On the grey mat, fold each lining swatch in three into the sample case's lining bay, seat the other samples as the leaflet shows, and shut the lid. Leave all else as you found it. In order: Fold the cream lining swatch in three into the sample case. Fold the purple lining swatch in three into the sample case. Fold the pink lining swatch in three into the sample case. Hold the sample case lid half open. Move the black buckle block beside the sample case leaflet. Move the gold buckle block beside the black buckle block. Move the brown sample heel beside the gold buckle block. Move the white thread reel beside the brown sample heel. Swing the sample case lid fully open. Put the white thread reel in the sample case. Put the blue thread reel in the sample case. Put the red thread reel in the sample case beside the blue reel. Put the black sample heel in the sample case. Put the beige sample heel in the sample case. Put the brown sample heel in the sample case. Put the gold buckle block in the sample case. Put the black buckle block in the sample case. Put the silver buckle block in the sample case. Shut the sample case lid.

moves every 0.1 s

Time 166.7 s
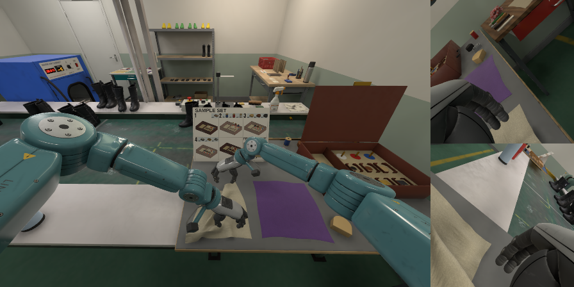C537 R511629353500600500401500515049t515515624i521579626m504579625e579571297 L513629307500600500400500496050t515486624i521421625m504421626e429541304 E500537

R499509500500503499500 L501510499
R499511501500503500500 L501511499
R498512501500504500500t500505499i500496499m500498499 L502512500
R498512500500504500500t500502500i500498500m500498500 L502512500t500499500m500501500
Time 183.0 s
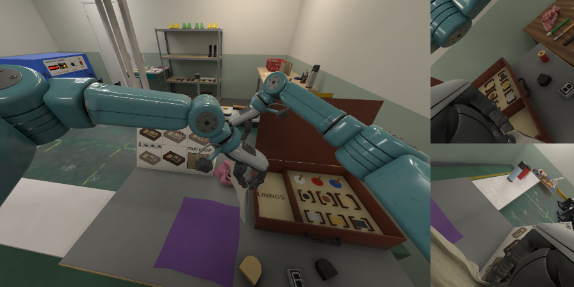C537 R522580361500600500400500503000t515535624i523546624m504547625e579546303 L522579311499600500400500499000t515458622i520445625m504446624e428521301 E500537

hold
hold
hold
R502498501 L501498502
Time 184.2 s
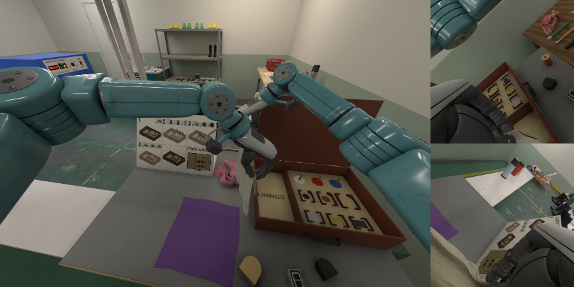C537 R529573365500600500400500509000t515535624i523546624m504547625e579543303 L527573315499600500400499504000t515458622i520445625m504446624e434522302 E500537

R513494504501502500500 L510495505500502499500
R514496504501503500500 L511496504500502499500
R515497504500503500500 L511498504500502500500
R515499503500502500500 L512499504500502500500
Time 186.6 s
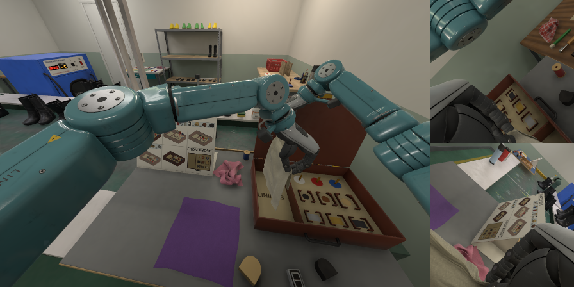C537 R560572368500600500403500523000t515535624i523546624m504547625e593542298 L552572319500600500401500516000t515458622i520445625m504446624e462528301 E500537

hold
hold
hold
hold
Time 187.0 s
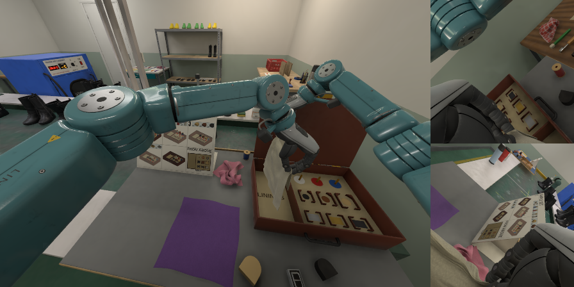C537 R560572368500600500403500523000t515535624i523546624m504547625e593542298 L552572319500600500401500516000t515458622i520445625m504446624e462528301 E500537

hold
hold
hold
hold
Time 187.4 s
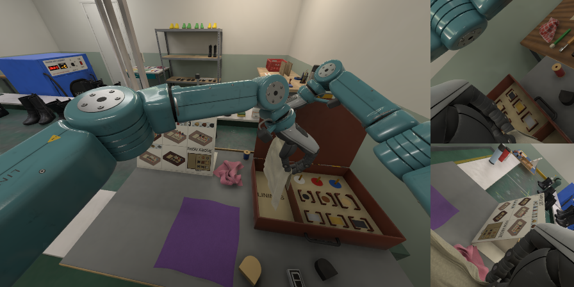C537 R560572368500600500403500523000t515535624i523546624m504547625e593542298 L552572319500600500401500516000t515458622i520445625m504446624e462528301 E500537

hold
hold
hold
hold
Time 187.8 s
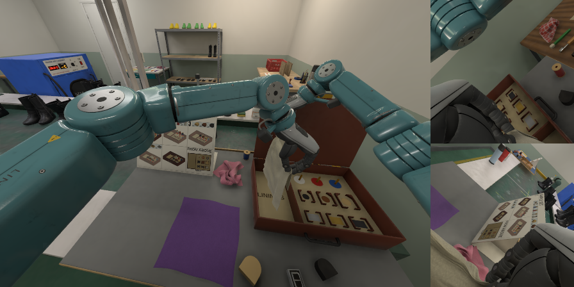C537 R560572368500600500403500523000t515535624i523546624m504547625e593542298 L552572319500600500401500516000t515458622i520445625m504446624e462528301 E500537

hold
hold
hold
hold
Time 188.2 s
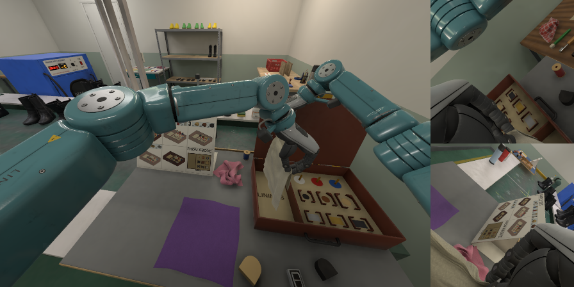C537 R560572368500600500403500523000t515535624i523546624m504547625e593542298 L552572319500600500401500516000t515458622i520445625m504446624e462528301 E500537

hold
hold
hold
R500503500e500505502 L501503500e500510502
R500510501e498517503 L501510500e501530505
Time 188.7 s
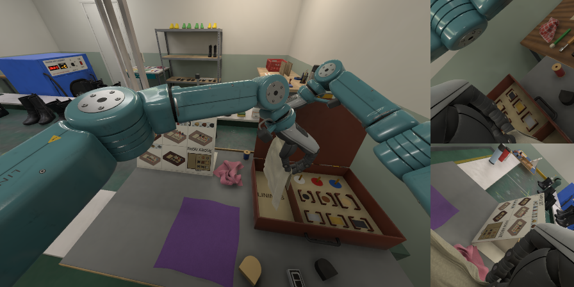C537 R560572368500600500403500523000t515535624i523546624m504547625e593542298 L552572318500600500401500516000t515458622i520445625m504446624e462529301 E500537

R500519501499500500500e497529505 L500519501e502546507
R500525501e498536505 L500525502499500500500e503551507
R499528501e499539505 L500527501e503550506
R500525500e500536504 L500524500e503543505
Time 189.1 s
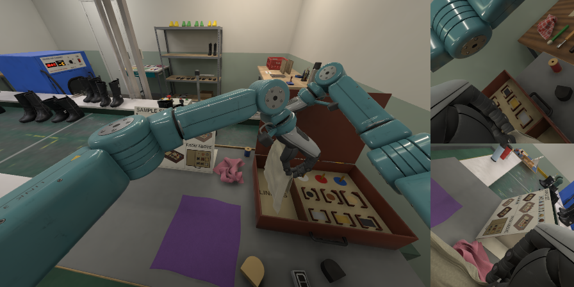C537 R560574366500600500403500523000t515535624i523546624m504547625e592548298 L553574316500600499401500516000t515458622i520445625m504446624e463541301 E500537

R500521500e500531504 L500521500e503537504
R500518500e500529504 L500519499e503534504
R500519500e500530504 L500520499e504534504
R500518500e500530505 L500518499e505534503
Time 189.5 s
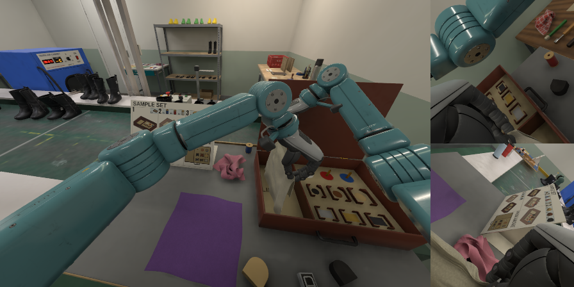C537 R560574363500600500403500523000t515535624i523546624m504547625e592553297 L552574313500600499401500516000t515458622i520445625m504446624e465548300 E500537

R500512499e499526505 L500512499501500500500e506530503
R500503499e498515503 Le506519500
Re498503500
L500499499
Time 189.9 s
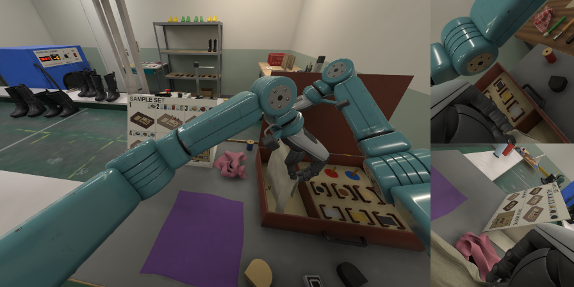C537 R560571360500600500403500523000t515535624i523546624m504547625e592554296 L552571311500600500401500516000t515458622i520445625m504446624e467551298 E500537

hold
hold
hold
hold
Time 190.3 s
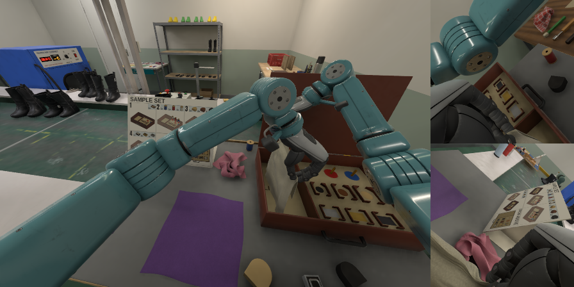C537 R560571361500600500403500523000t515535624i523546624m504547625e591554296 L552572311500600500401500516000t515458622i520445625m504446624e467551298 E500537

hold
hold
hold
hold
